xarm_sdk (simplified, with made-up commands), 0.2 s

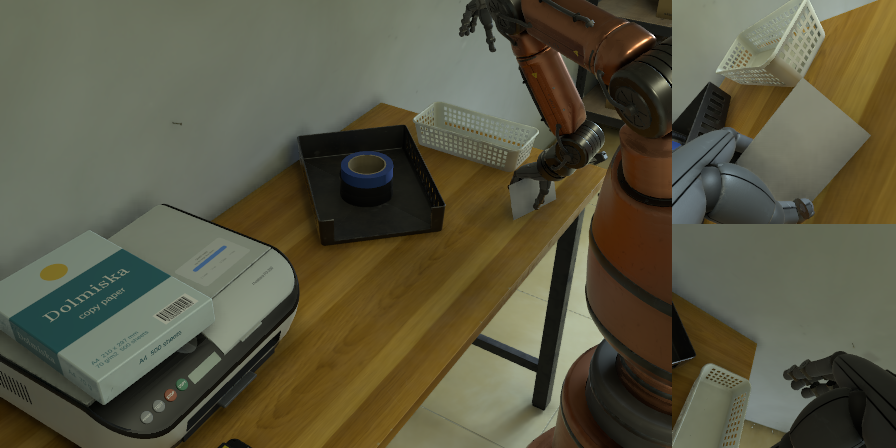R 609 51 293, 0 0 -100, 100 0 0, 81, tips 13 -10 103, 18 89 104, 3 90 105, -11 90 102. L 379 63 24, 0 0 -100, -99 -11 0, 15, tips 13 -25 105, 17 -57 105, 4 -48 105, -10 -54 102. Camera -659 1043 962, 73 -37 -58, -47 -88 -3
right.set_servo_cartesian([609.3, 51.3, 293.2, -180.0, 0.0, 90.0])
right.set_gripper_position(850)
right.move_thumb(12.5, -10.3, 103.3)
right.move_index(17.8, 89.0, 104.3)
right.move_middle(3.3, 89.6, 105.3)
right.move_ring(-10.6, 89.9, 102.2)
left.set_servo_cartesian([379.0, 62.9, 24.1, -180.0, -0.2, -83.5])
left.set_gripper_position(153)
left.move_thumb(12.5, -25.5, 104.8)
left.move_index(17.3, -57.0, 105.1)
left.move_middle(3.6, -48.2, 105.3)
left.move_ring(-10.1, -53.7, 101.8)

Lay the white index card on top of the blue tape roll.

right.set_servo_cartesian([609.3, 51.5, 293.3, -180.0, 0.0, 90.0])
left.set_servo_cartesian([379.2, 62.9, 26.1, -180.0, -0.2, -83.5])
left.set_gripper_position(133)
left.move_thumb(12.8, -25.7, 104.4)
left.move_index(17.3, -57.1, 105.1)
left.move_middle(3.6, -43.2, 105.3)
left.move_ring(-10.1, -49.7, 101.8)
